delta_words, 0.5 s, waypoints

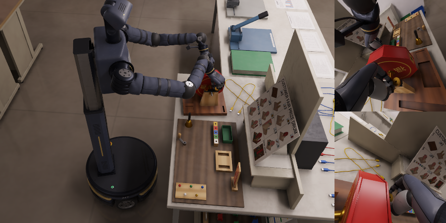R 336 1359 1495, 0 100 0, 94 0 -34, 9, tips 15 29 124, 15 62 125, 7 45 64, -10 41 57, -22 41 51. L 269 1357 1646, 0 100 0, -46 0 89, 0, tips 14 -41 122, 17 -49 123, 7 -44 63, -10 -41 57, -22 -41 52. Base. Camera 1535, 1 73 69, 100 -2 0

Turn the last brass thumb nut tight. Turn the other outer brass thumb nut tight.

R left 2 up 1 tipnear 1 cw 19 close 9t504513496i502488497m500500499r500502499l500500500 L left 1 near 2 tipnear 1 cw 19t500501503i499498503m499501511r500501509l501502508 B500500500
